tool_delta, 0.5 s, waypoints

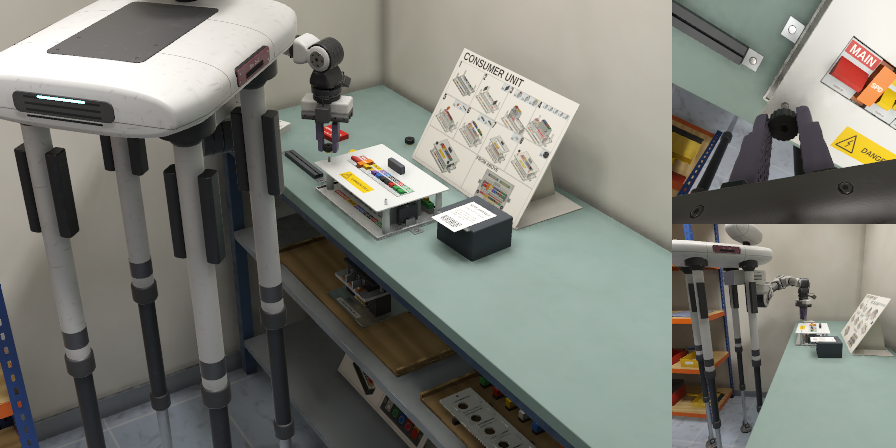R -43 962 2037, 0 100 0, 97 0 -26, 23. Base. Camera 1077, -1 50 87, 100 3 0

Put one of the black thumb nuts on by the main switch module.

R502501509500500500491 B500500500
